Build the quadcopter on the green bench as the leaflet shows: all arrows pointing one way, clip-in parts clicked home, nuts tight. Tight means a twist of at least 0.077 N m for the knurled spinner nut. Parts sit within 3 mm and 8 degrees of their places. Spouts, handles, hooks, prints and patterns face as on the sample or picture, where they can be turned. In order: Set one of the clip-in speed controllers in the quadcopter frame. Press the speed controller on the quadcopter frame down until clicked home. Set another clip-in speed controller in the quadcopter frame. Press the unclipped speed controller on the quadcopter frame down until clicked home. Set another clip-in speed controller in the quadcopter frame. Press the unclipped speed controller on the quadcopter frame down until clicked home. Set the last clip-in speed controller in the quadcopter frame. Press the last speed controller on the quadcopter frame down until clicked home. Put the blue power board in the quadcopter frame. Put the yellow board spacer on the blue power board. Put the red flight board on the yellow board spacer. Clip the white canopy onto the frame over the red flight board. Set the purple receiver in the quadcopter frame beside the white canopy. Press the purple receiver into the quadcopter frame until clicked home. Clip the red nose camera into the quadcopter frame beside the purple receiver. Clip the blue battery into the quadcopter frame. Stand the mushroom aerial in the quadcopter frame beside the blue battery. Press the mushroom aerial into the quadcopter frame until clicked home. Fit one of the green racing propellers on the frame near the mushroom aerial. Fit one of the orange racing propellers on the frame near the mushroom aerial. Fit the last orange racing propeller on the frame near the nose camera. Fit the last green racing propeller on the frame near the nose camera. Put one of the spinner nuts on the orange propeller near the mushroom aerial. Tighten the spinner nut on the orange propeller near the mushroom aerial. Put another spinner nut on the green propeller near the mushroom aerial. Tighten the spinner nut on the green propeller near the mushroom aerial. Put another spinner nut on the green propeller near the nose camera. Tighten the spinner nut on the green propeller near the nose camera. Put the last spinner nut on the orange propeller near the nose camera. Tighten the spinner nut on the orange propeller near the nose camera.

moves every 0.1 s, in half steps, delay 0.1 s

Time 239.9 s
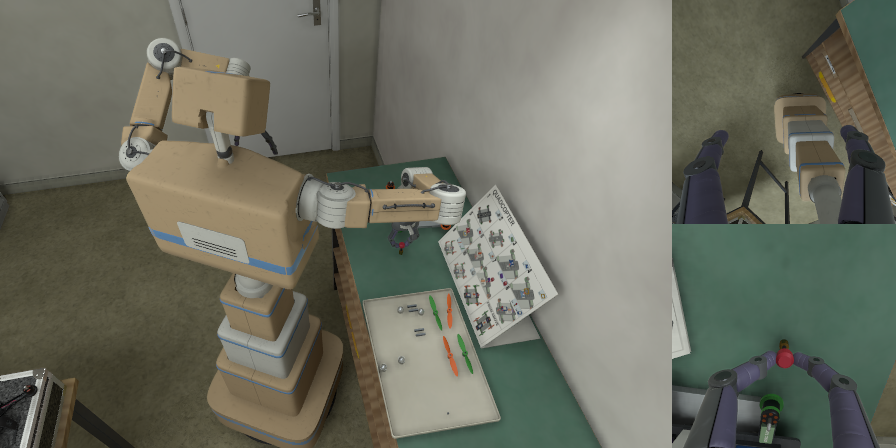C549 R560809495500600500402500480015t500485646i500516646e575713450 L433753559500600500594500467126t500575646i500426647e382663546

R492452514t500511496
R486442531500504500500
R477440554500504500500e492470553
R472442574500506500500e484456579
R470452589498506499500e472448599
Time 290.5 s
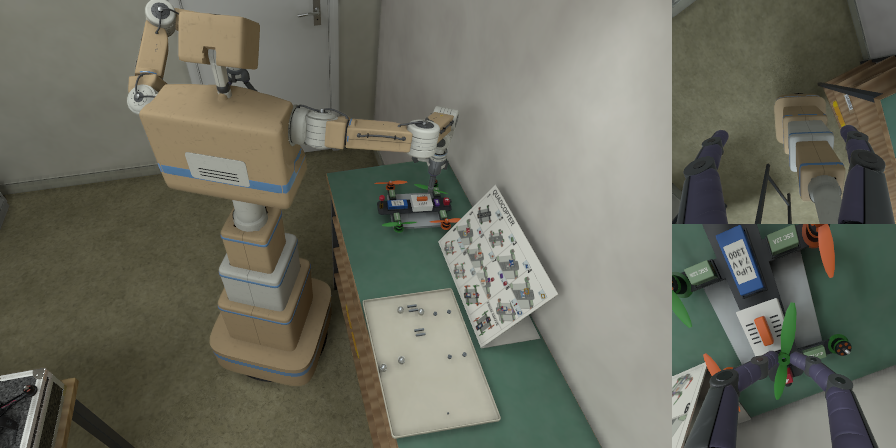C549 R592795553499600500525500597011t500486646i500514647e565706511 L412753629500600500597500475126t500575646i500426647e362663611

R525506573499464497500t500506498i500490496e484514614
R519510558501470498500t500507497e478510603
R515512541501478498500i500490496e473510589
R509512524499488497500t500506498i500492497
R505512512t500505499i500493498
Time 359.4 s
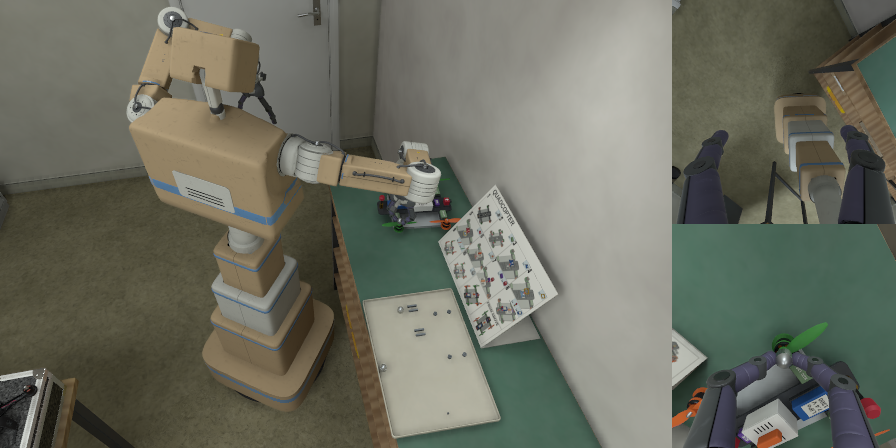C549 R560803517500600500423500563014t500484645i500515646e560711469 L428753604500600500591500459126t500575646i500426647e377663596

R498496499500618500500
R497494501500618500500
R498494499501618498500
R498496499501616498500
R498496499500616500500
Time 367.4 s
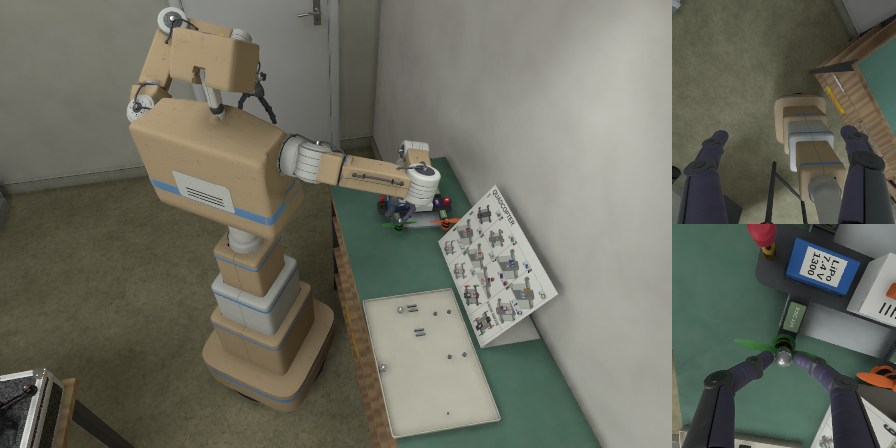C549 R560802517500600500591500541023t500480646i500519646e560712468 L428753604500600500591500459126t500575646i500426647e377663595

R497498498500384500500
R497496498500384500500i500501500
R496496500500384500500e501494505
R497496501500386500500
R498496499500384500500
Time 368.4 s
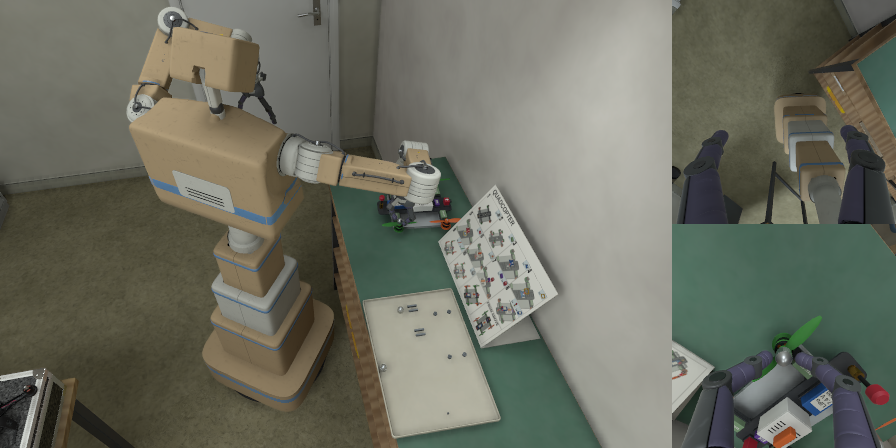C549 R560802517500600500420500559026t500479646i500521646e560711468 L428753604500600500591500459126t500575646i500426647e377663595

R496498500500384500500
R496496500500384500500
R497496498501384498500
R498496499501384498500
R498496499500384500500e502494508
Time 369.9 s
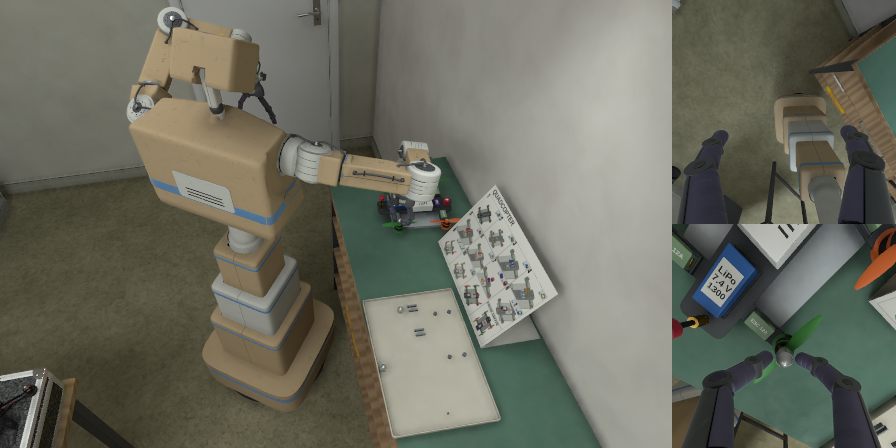C549 R560802517500600499579500439024t500480646i500520646e560711469 L428753604500600500591500459126t500575646i500426647e377663595

R497496498502430501500i500495500
Rt500502499i500499500
Rt500506497i500493497
Rt500511495i500486494
R498496499501508498500t500514494i500481492
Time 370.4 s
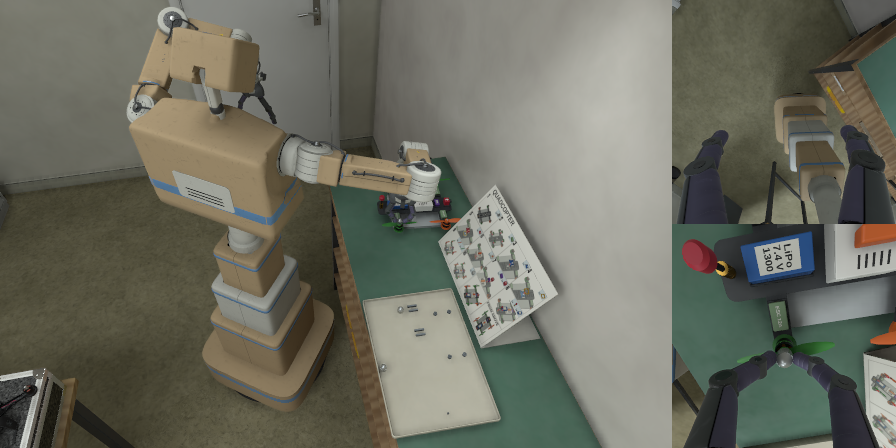C549 R560803517499600500599501487016t500484646i500517647e560710469 L428753604500600500591500459126t500575646i500426647e377663595

R498496499501546498500
R498496499500590500500e501496505
R498496499500612500500
R498496499500618500500
R497496498500616500500
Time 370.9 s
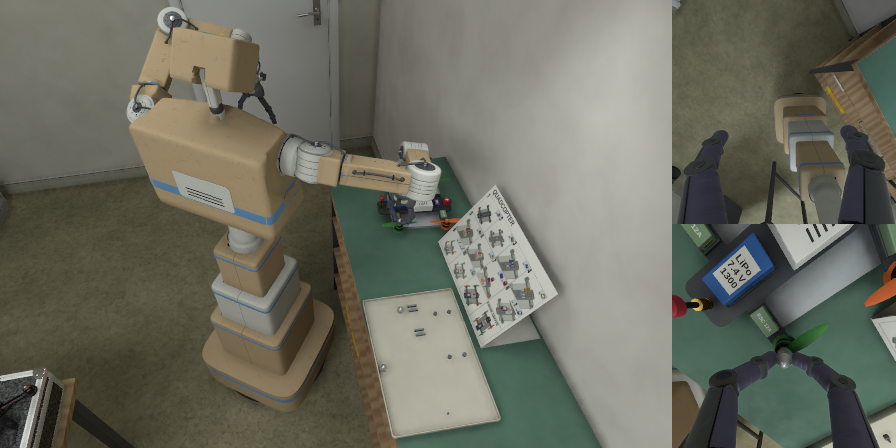C549 R560803517500600500578500438013t500485646i500515646e561710469 L428753604500600500591500459126t500575646i500426647e377663595

R497496498500616500500
R497496498498618499500
R497496498498620499500
R497496498500618500500
R497496498501618498500
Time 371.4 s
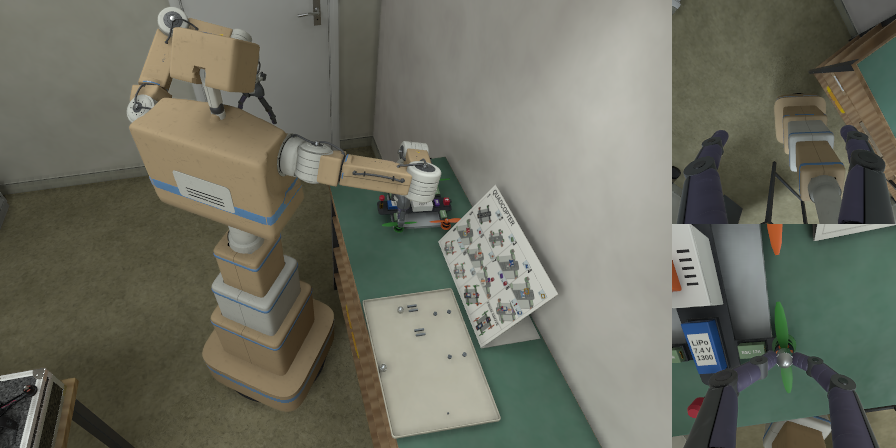C549 R560803517500600500485500401013t500485646i500515646e560711469 L428753604500600500591500459126t500575646i500426647e377663595

R496496500500618500500
R496496500500616500500
R496496500500618500500
R496494500500620500500e501496505
R496494500500618500500
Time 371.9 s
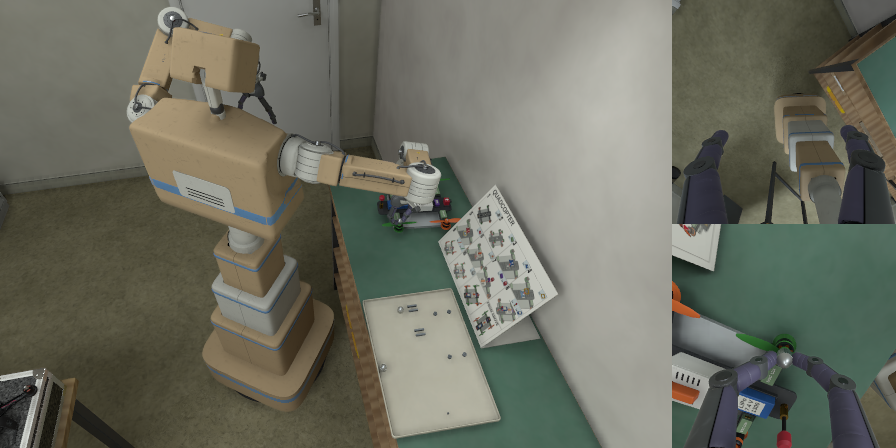C549 R560803517500600500407500464013t500485646i500515646e560712469 L428753604500600500591500459126t500575646i500426647e377663595

R496496500501618498500
R496496500501616498500
R497494501500616500500
R497494501500620500500
R497496501500618500500
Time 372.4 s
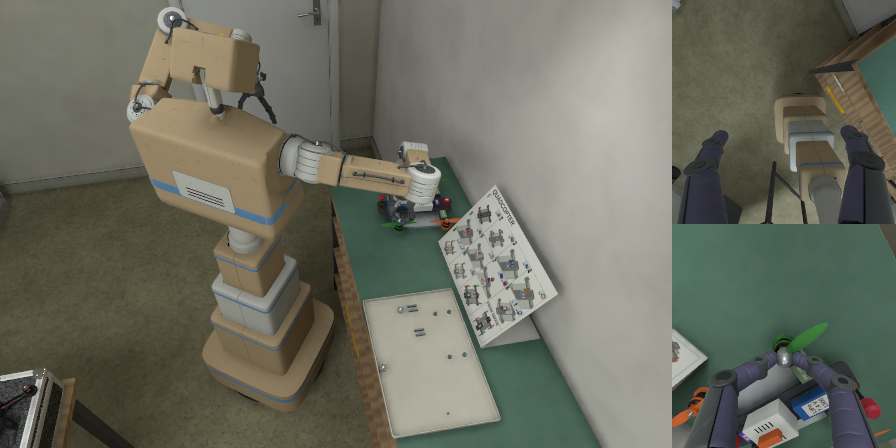C549 R560803517500600500423500564013t500485646i500515646e560711469 L428753604500600500591500459126t500575646i500426647e377663595

R497496501501618498500
R497494501501618498500
R497494501501618498500
R498496499502616501500
R498494499502618501500
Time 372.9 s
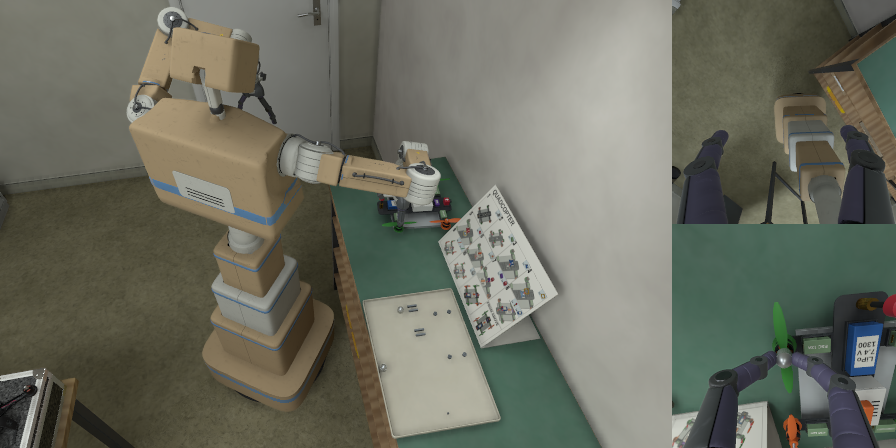C549 R560803517500600499517501598013t500485646i500515646e560713469 L428753604500600500591500459126t500575646i500426647e377663595

R498494499500616500500
R498496499499618497500e501496505
R498494499501612498500t500510496i500487495
R498494499500574500500t500503499i500495499
R498494499500532500500t500499500i500501500
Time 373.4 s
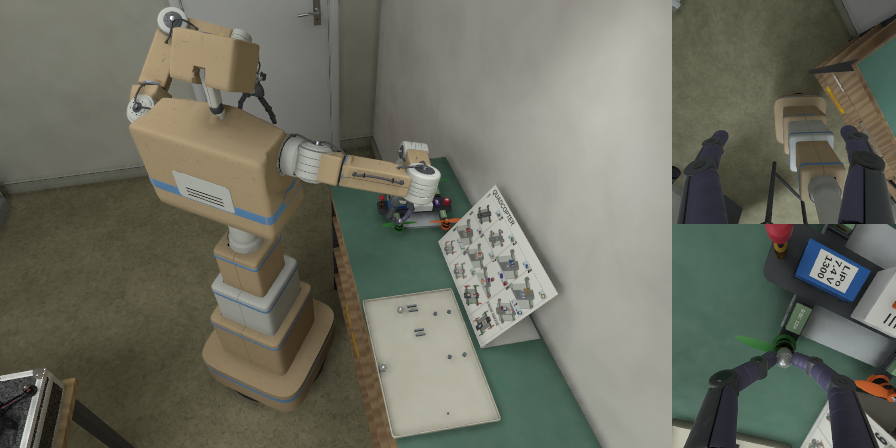C549 R560803517500600500594500534013t500485646i500515646e560712469 L428753604500600500591500459126t500575646i500426647e377663595

R498494499500500500500t500497500i500503500
R497492498500476500500t500496500i500505500
R497494498500438500500
R497496498500406500500t500497500i500502500
R497496498500392500500i500501500
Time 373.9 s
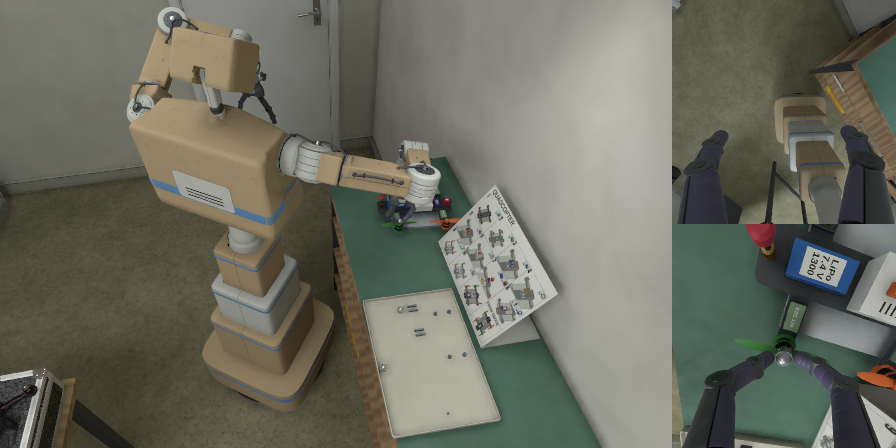C549 R560802517500600500591500540023t500480646i500520646e560712468 L428753604500600500591500459126t500575646i500426647e377663595

R497496498500386500500
R498496499500386500500i500501500
R498498499500386500500
R497498498500388500500
R496496500500386500500
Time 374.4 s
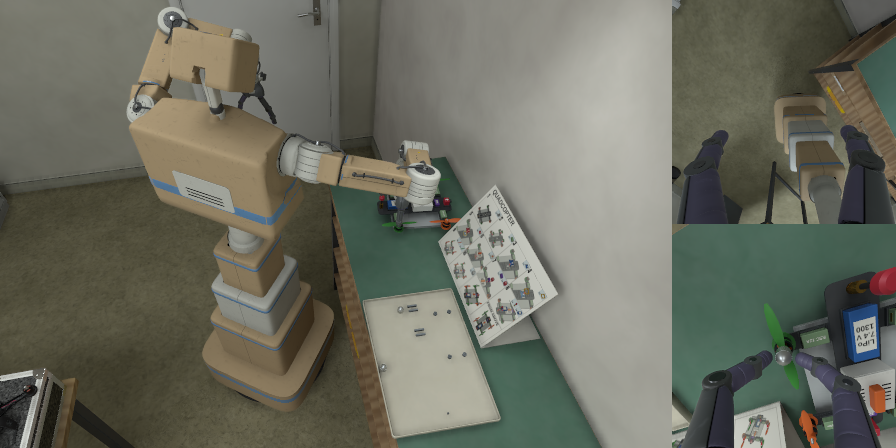C549 R560802517500600500516500599026t500479646i500521646e560712468 L428753604500600500591500459126t500575646i500426647e377663595

R497496498500388500500
R498496499500388500500
R498498499500388500500
R496496500500386500500
R496496500500388500500e501494505
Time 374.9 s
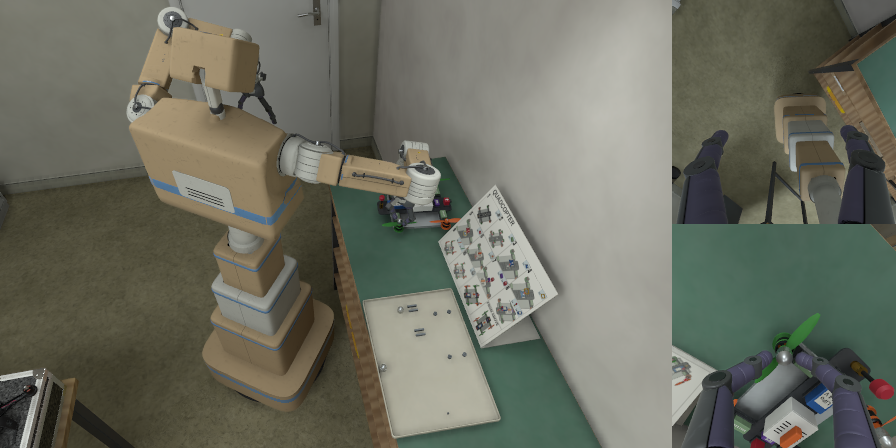C549 R560802517500600500424500564026t500479646i500521646e560712468 L428753604500600500591500459126t500575646i500426647e377663595

R497496498500388500500
R498498499501388498500
R497498498501388498500
R497498498500386500500
R498498499500388500500
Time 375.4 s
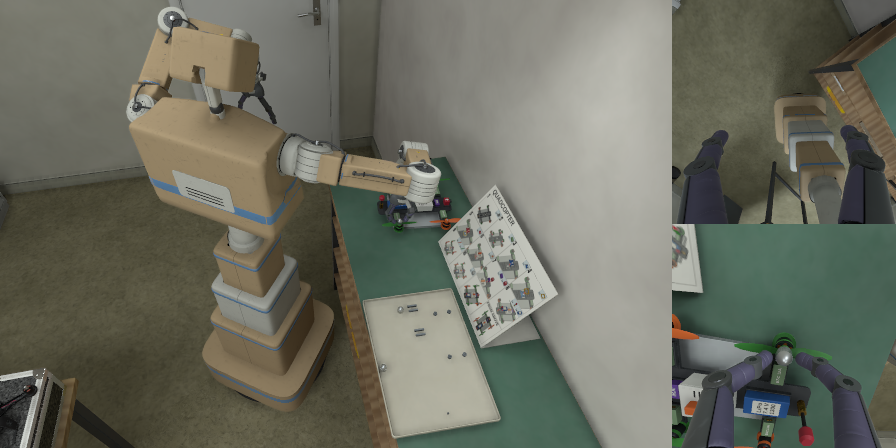C549 R560802517500600500405500469026t500479646i500521646e560711468 L428753604500600500591500459126t500575646i500426647e377663596

R498498499500386500500
R497498498500386500500t500506500i500495500
R497498498500388500500
R498498499501394498500t500506500i500495500
R498496499501432498500t500500499i500495500
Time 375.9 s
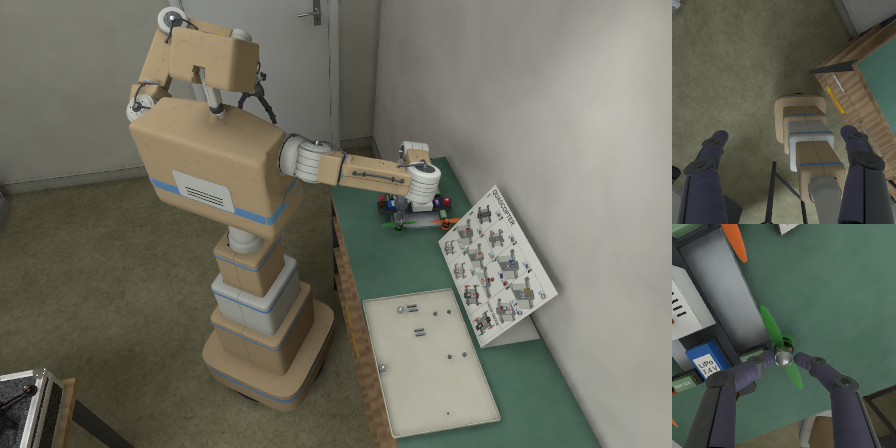C549 R560803517499600500476500403019t500482647i500518647e560711469 L428753604500600500591500459126t500575646i500426647e377663596

R497496498t500503499i500496499
R497496498500496500500t500508497i500490496
Rt500514495i500484493
Rt500514494i500482492
R497496498500508500500t500515494i500481491
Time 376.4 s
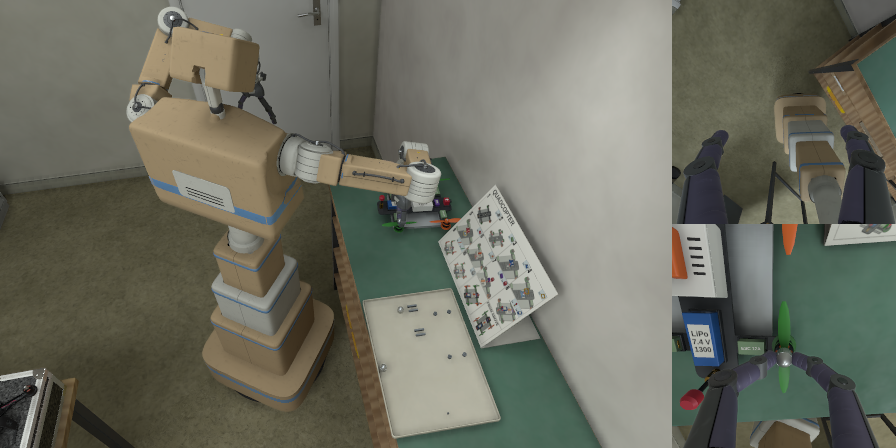C549 R560803517500600500507500400014t500485646i500515646e560711469 L428753604500600500591500459126t500575646i500426647e377663596

R497496498500540500500t500515493i500479490
R497496498500578500500
R497496498500598500500e501498505
R497496498500602500500
R497494498500602500500
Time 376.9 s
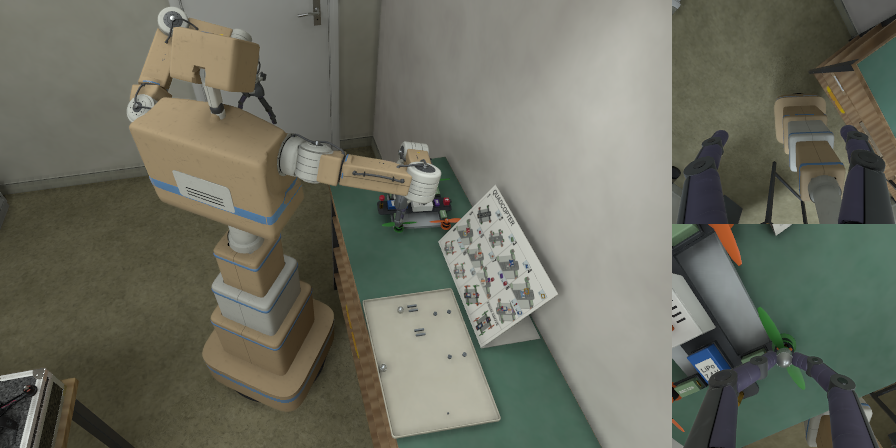C549 R560803517500600500453500412013t500485646i500515646e560711469 L428753604500600500591500459126t500575646i500426647e377663595

R497494498500602500500
R496496500500602500500
R496496500498600499500
R496494500500602500500
R497494501500602500500
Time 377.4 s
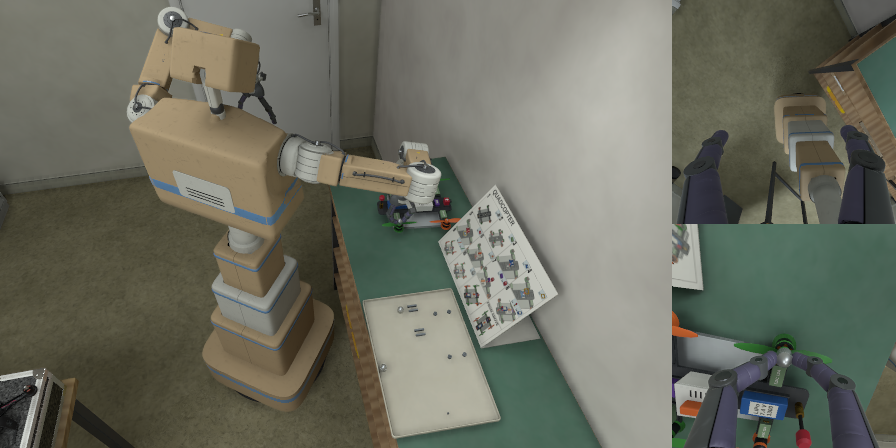C549 R560803517500600500401500484013t500485646i500515646e560711469 L428753604500600500591500459126t500575646i500426647e377663595

R497496501500602500500
R496496500500602500500
R496494500501602498500
R497494501501600498500
R498494499500580500500
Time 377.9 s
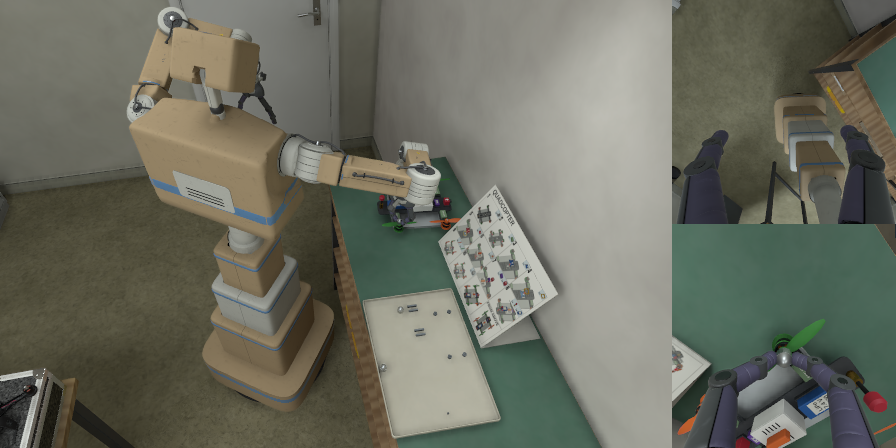C549 R560803517500600500428500569013t500485646i500515646e560712468 L428753604500600500591500459126t500575646i500426647e377663595

R498494499500562500500e501496505
R497496501500552500500
R497496501500548500500
R498496499500550500500
R498496499500494500500
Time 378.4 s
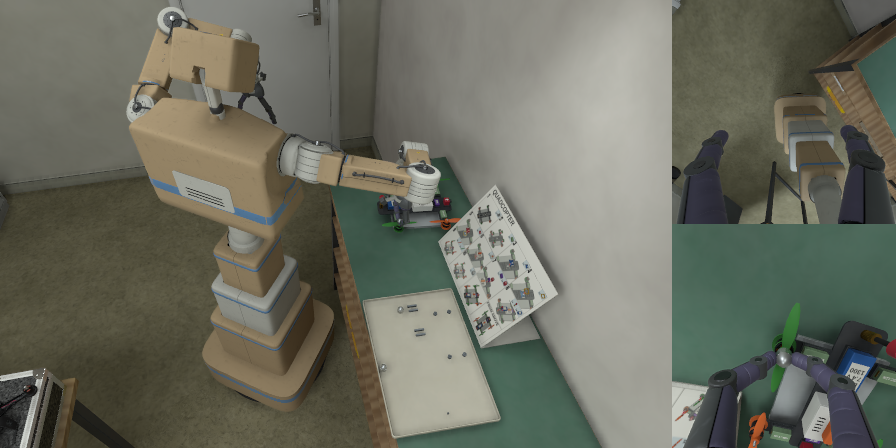C549 R560803517500600500473500596013t500485646i500515646e560712469 L428753604500600500591500459126t500575646i500426647e377663595

hold
hold
hold
hold
R497496501500510500500
R497496501500518500500
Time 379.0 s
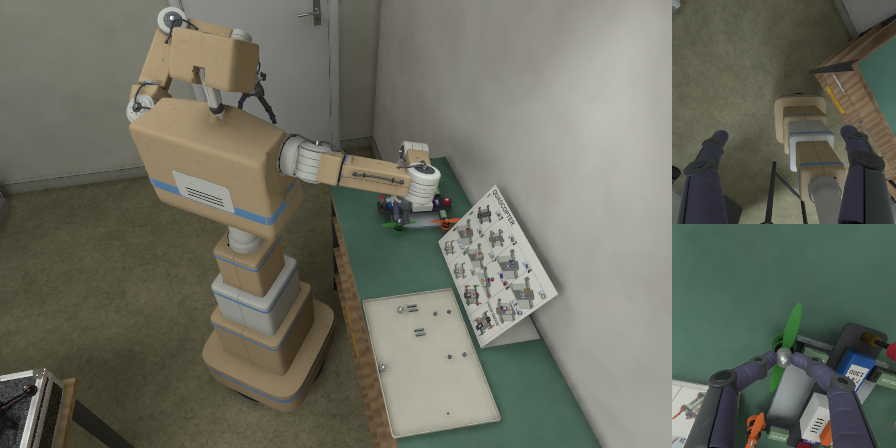C549 R560803517500600500466500594013t500485646i500515646e560712469 L428753604500600500591500459126t500575646i500426647e377663595

R497496501501522498500
R497496501501522498500
R497496501500514500500
R498496499500506500500
hold
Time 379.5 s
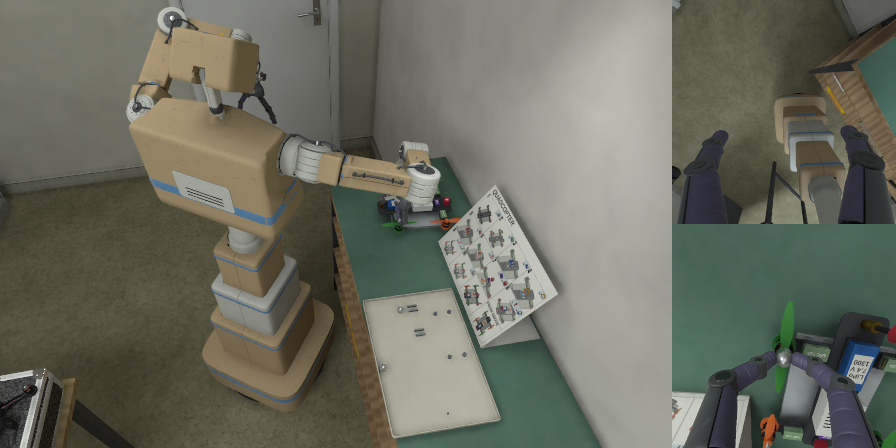C549 R560803517500600500481500598013t500485646i500515646e560712469 L428753604500600500591500459126t500575646i500426647e377663595

hold
Rt500508497i500489496
Rt500501500i500499500
Rt500498500i500502500
R497494498t500496500i500504500
R497482498501500498500t500494500i500506500
R497466498t500498500i500502500
R495454492500498500500t500498500i500503500
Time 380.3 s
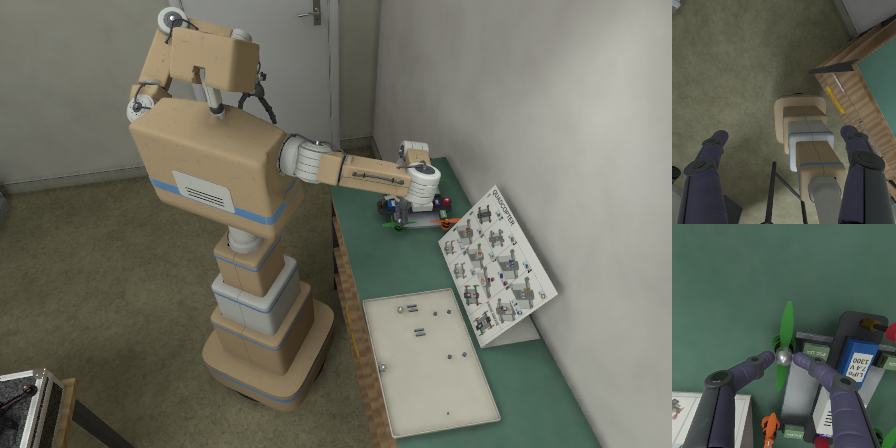C549 R560801517500600500482500598023t500480646i500519646e560712468 L428753604500600500591500459126t500575646i500426647e377663595

R495452481500496500500t500499500
R494468459500490500500
R494488436500484500500
R491508413499478502500
R491520402499474502500
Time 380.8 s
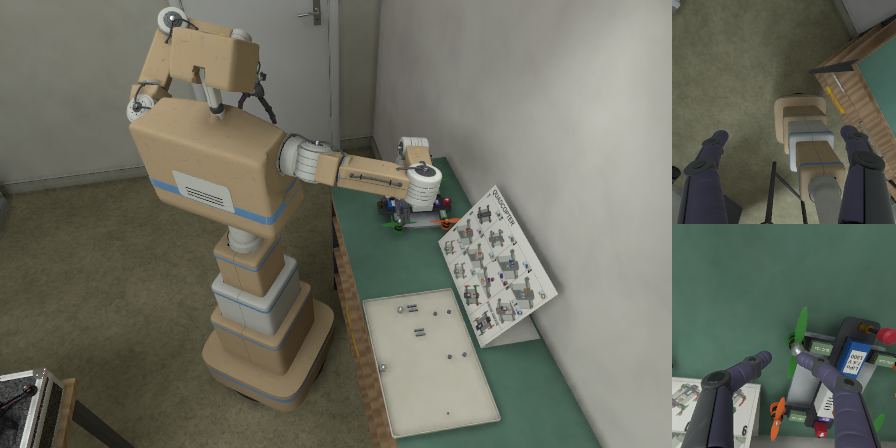C549 R559793509501600500475500597027t500478646i500522646e559706459 L428753604500600500591500459126t500575646i500426647e377663595

R490526394500472500500
R491528390500470500500
R489526389500470500500e466454440
R490522387500472500500e462460443
R489518389500472500500
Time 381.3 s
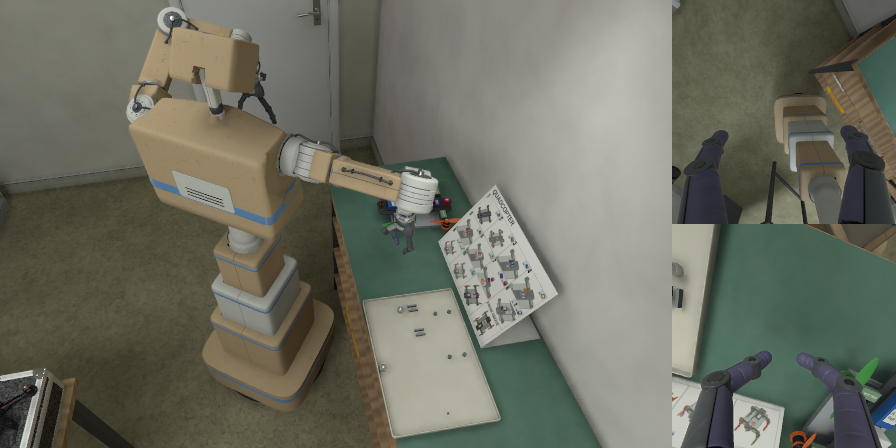C549 R557801482500600500452500587028t500478646i500522646e551694442 L428753604500600500591500459126t500575646i500426647e377663595

R490518387500472500500
R490514387500472500500
R490510392502472501500
R491506402500472500500
R492506414501472498500
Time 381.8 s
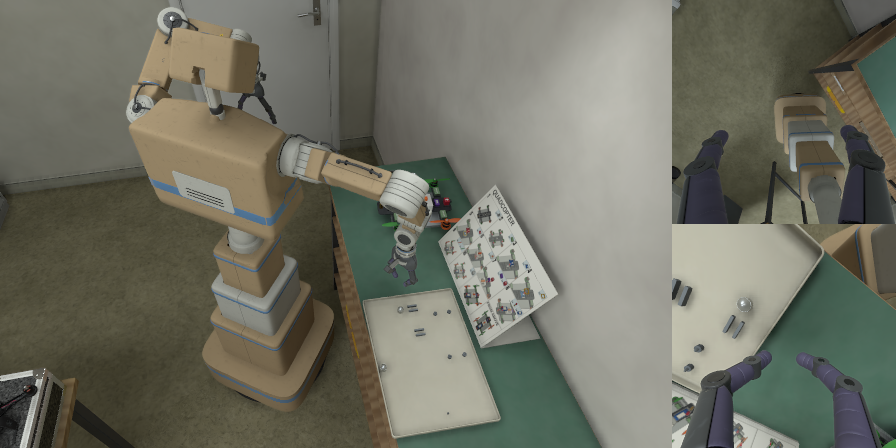C549 R555806453500600500431500573028t500478646i500522646e542685432 L428753604500600500591500459126t500575646i500426647e377663595

R494508431501476498500
R495510446500482500500e495504492
R494514466500490500500e500512496
R496514484e506514501
R497508494e503510499
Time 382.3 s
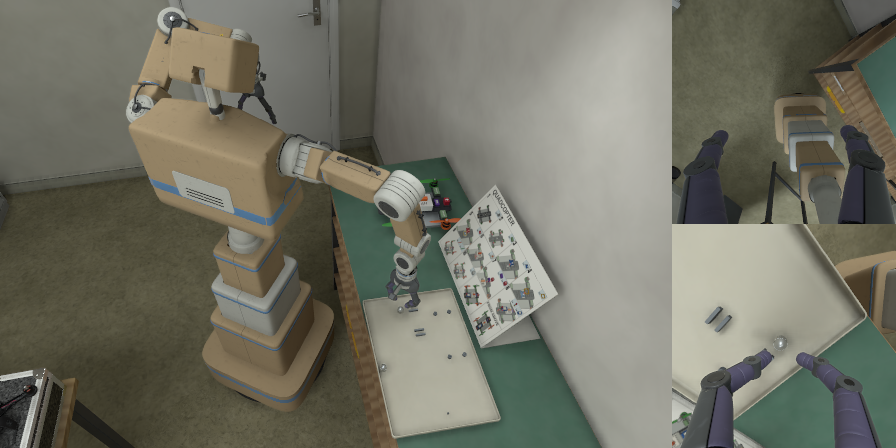C549 R554809436500600501419500559028t500478646i500522646e540684429 L428753604500600500591500459126t500575646i500426647e377663596

Re503504502
hold
hold
R499506497
R501516498500498500500
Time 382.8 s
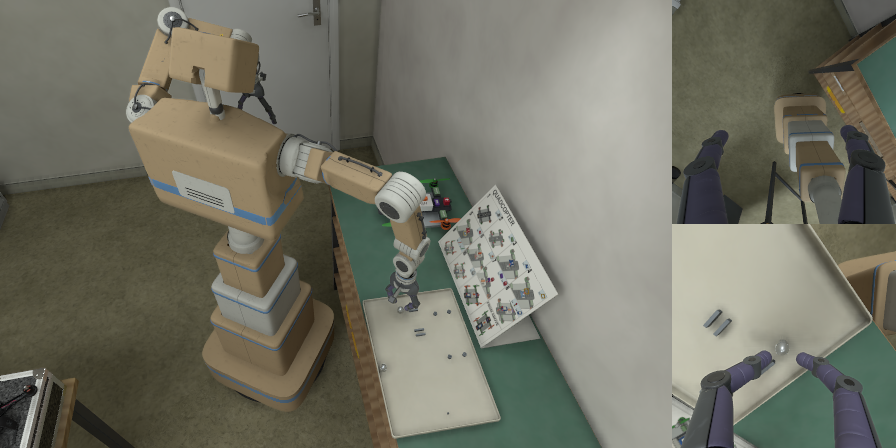C549 R554810436500600501419500559028t500478646i500522646e541685430 L428753604500600500591500459126t500575646i500426647e377663596

R501524498
R500526500
R498520499
R497512498t500505500i500496500
R497504498
